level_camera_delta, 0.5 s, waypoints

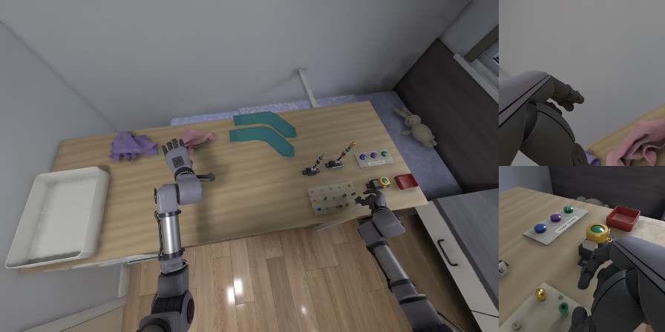R 506 825 242, -31 82 48, 90 10 42, 11, tips 15 28 109, 22 64 110, 5 44 74, -11 40 66, -27 38 59. L -262 655 356, -30 82 49, 31 57 -76, 96, tips 15 12 123, 26 -105 124, 5 -106 125, -16 -106 122, -40 -102 103. Base. Camera 1673, 0 90 43, 100 0 0

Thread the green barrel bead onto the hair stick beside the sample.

R485531520t500500500i500500500m500500500r500500500l500500500 L500500500 B500500500
